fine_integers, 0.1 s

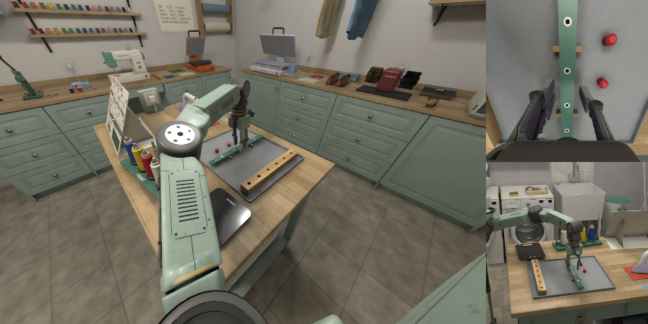R 827 -278 932, 0 0 -100, 94 34 0, 44. Base. Head -24 40. Camera 233 -34 1355, 70 -31 -64, -40 -91 0
82721,-27841,93207,18095,25675,34,4410,0,0,0,-4164,6967

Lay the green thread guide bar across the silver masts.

82652,-27775,91189,18089,25672,19,4412,11,32,2,-4142,6964
